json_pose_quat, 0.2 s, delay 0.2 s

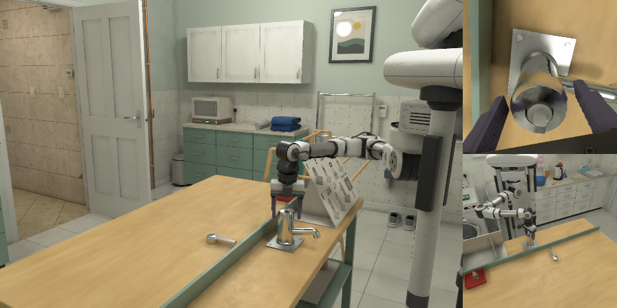R 592 132 927, -1 0 -100, -71 -71 0, 74. Base. Camera -261 1020 1407, 78 -59 -21, -61 -80 0
{"arm": {"position": [0.592, 0.132, 0.927], "rotation": [0.001, 0.924, -0.383, -0.003], "gripper": 0.074}, "base": [0.000, 0.000, 0.000]}

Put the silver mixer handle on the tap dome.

{"arm": {"position": [0.592, 0.132, 0.964], "rotation": [0.002, 0.924, -0.383, -0.002]}}
